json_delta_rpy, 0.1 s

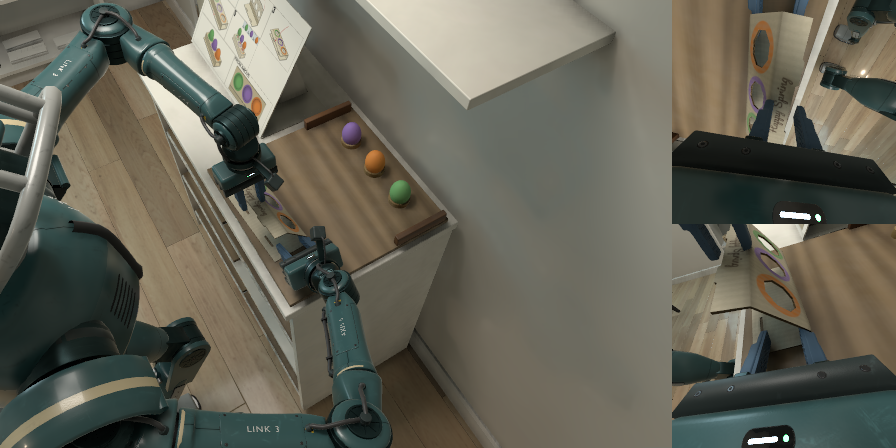R 439 54 29, 0 88 -48, 100 0 0, 40. L 400 143 111, 1 -1 -100, -100 -3 -1, 30. Base. Camera 205 -461 984, 30 45 -84, 85 -52 2

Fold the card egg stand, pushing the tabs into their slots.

{"left": {"position": {"x": -1.3, "y": -0.3, "z": -5.5}}}
